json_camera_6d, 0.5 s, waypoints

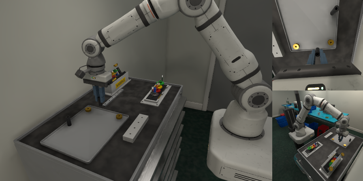R -154 35 782, 2 89 46, -91 -18 38, 15. Base. Camera 457, -2 -89 -46
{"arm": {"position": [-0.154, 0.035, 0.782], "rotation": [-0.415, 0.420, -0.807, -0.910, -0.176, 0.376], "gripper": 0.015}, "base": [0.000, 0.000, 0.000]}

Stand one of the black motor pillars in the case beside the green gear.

{"arm": {"position": [0.003, -0.052, 0.879], "rotation": [-0.415, 0.424, -0.805, -0.909, -0.173, 0.378], "gripper": 0.000}, "base": [0.000, 0.000, 0.000]}
